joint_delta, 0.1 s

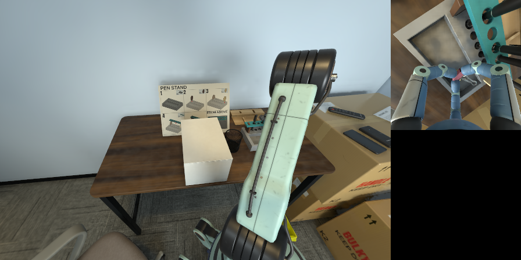R joints 94 34 100 42 39 -13, 2 -580 817, 22 -26 -94, -37 -92 17, 16, tips 0 -7 132, 17 10 131, -19 10 132. Torso joints 128. Base. Head -58 42. Camera 32 139 1384, 40 -63 -67, -85 -53 0

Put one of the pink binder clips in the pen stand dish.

R497505500506492495485t500503498i494498497m508498496 B500500500
